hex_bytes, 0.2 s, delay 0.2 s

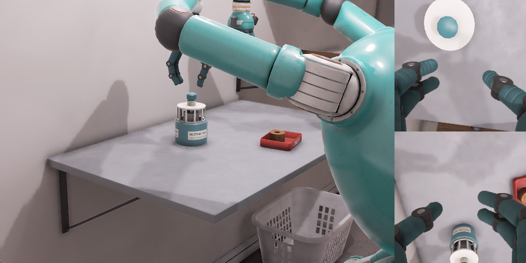R 136 252 1697, 0 100 1, 78 1 -63, 41, tips 0 -30 145, 12 28 147, -12 28 147. L -18 278 1465, 1 100 1, 87 0 -50, 51, tips 0 35 146, 12 -34 147, -12 -33 147. Base. Camera 1206, 0 28 96, 100 -2 0

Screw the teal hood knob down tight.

800800800800800800AD58008008008008008008008008007458447C78008008006B4800800800800800800800800800800800800
